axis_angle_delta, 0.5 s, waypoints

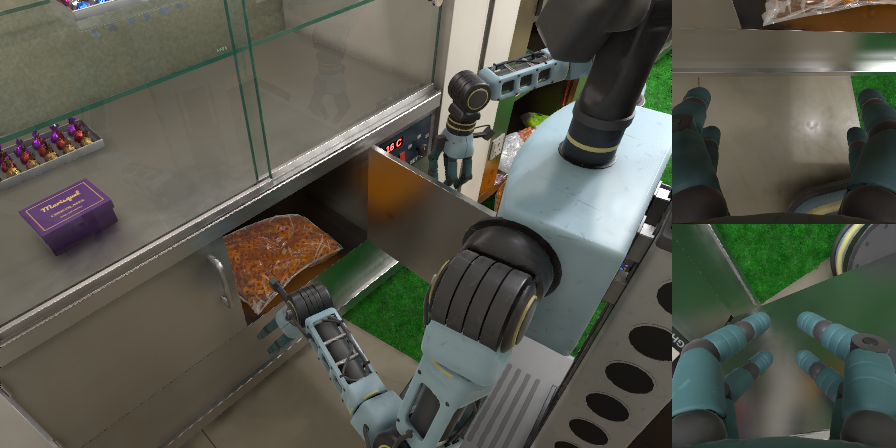R 333 -250 574, 6 8 -100, -84 54 -1, 20, tips 18 -18 131, 19 18 131, -19 18 131, -19 -18 131. L 462 178 392, 48 -18 -86, -20 -98 10, 112, tips 19 66 131, 19 -66 131, -19 -66 131, -19 66 131. Camera -23 603 1275, 46 -57 -68, -80 -60 -3

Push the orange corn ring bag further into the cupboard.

right position: 0.0 0.0 0.0; gripper: 2.0; thumb: 0.0 0.0 0.0; index: 0.0 0.0 0.0; middle: 0.0 0.1 0.0; ring: 0.0 0.0 0.1
left position: 5.8 -9.7 -4.2; rotation: 0.19 -0.98 -0.09 13.1; thumb: 0.0 -0.1 0.0; index: 0.0 0.0 0.0; middle: 0.0 0.0 0.0
